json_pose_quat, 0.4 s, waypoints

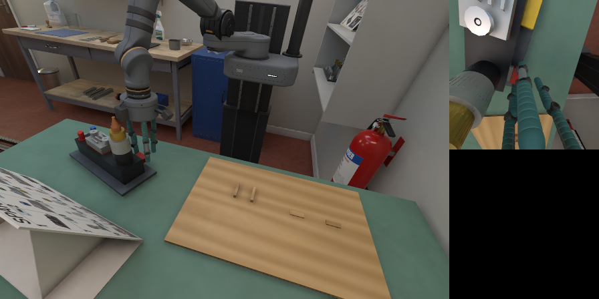R 526 -244 56, 5 -2 -100, -76 -65 -3, 47. Base. Camera 1008 124 507, -78 -16 -60, -26 96 8
{"arm": {"position": [0.526, -0.244, 0.056], "rotation": [0.004, -0.908, 0.417, -0.028], "gripper": 0.047}, "base": [0.000, 0.000, 0.000]}

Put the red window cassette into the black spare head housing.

{"arm": {"position": [0.535, -0.247, 0.056], "rotation": [0.003, -0.908, 0.416, -0.039], "gripper": 0.041}}
